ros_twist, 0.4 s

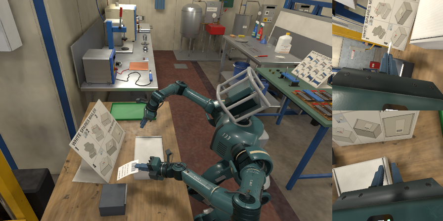R 539 -180 977, 42 0 -91, -1 -100 -1, 22. L 560 144 978, 86 -42 -27, -30 0 -95, 0. Base. Camera 533 803 1721, -11 -83 -55, -99 11 5

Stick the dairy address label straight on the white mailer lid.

right_twist: {linear: {x: 0.000, y: 0.000, z: 0.000}, angular: {x: 0.00, y: 0.00, z: 0.00}}
right_gripper: {position: 0.022}
left_twist: {linear: {x: -0.126, y: -0.266, z: 0.020}, angular: {x: 0.00, y: 0.00, z: 0.00}}
left_gripper: {position: 0.000}
cmd_vel: {linear: {x: 0.000, y: 0.000}, angular: {z: 0.000}}
